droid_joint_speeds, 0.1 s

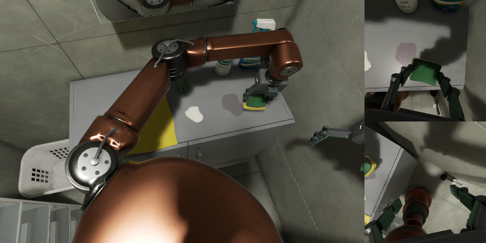R joints 88 83 -62 129 109 -93 68, 480 -270 235, 0 0 -100, 0 -100 0, 138. L joints 84 29 -62 69 -106 94 -96, 639 5 94, 10 5 -99, 49 -87 1, 78. Torso joints 361. Camera 96 32 819, 36 23 -91, 53 -84 0

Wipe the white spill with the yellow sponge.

[0.00, -0.01, 0.00, 0.00, 0.00, 0.00, 0.01, 0.00, -0.22, 0.45, 0.04, 0.87, 0.08, 0.08, 0.58, 0.44, 0.000]
